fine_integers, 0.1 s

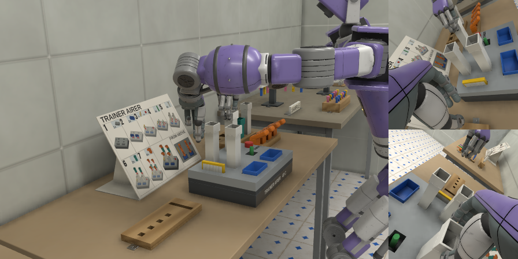R 485 24 222, -1 1 -100, 32 95 1, 41, tips 14 19 124, 23 74 125, 6 75 125, -10 43 56. L 531 367 243, 0 0 -100, -19 98 0, 20, tips 15 -29 124, 23 -64 126, 6 -64 125, -10 -40 66. Base. Camera 299 1413 563, 22 -94 -27, -98 -22 -4
48538,2366,22152,-5093,-30889,-173,4103,1393,1853,12409,2309,7450,12537,610,7460,12529,-999,4298,5590,53083,36662,24301,-2958,31258,7,2013,1504,-2918,12433,2343,-6439,12554,638,-6424,12495,-992,-3980,6613,0,0,0

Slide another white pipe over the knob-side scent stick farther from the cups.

48443,2372,21252,-5019,-30928,-147,2661,1601,4842,11536,2176,5931,12224,615,5926,12096,-998,4306,5592,53094,36626,24315,-2959,31256,8,2049,1516,-2908,12435,2340,-6436,12556,638,-6476,12570,-973,-4009,6570,-1,7,0
